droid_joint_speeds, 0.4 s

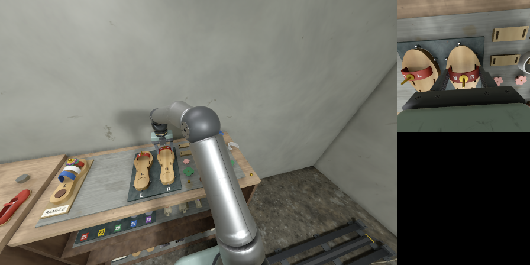R joints -11 36 11 81 -7 63 21, 601 188 79, 0 0 -100, 4 -100 0, 69. Torso joints 463. Base. Camera 17 129 624, 77 -19 -60, -24 -97 0

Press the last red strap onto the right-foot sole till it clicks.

[0.00, 0.00, -0.01, 0.01, 0.01, -0.01, 0.04, 0.52, 0.000, 0.000, 0.000, 0.000]
